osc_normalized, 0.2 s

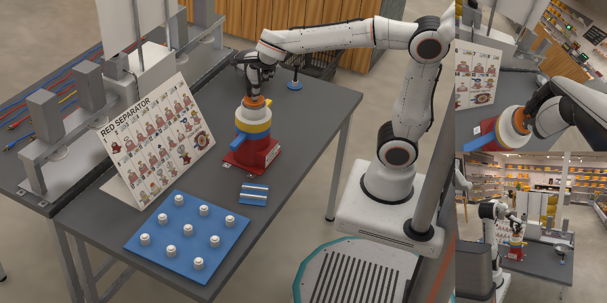R 543 -49 1042, 1 -1 -100, 53 -85 2, 5, tips 22 50 176, 33 75 178, 9 77 178, -14 59 86, -31 57 78. Base. Camera 53 1395 2086, 28 -71 -65, -93 -37 0

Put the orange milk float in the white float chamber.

[0.000, 0.000, -0.100, -0.001, 0.005, 0.001, 1.00, 0.000, 0.000, 0.000, 0.000, 0.000, 0.000, 0.000, 0.000, 0.000, 0.000, 0.000, 0.000, 0.000, 0.000, 0.000, 0.000, 0.000, 0.000]
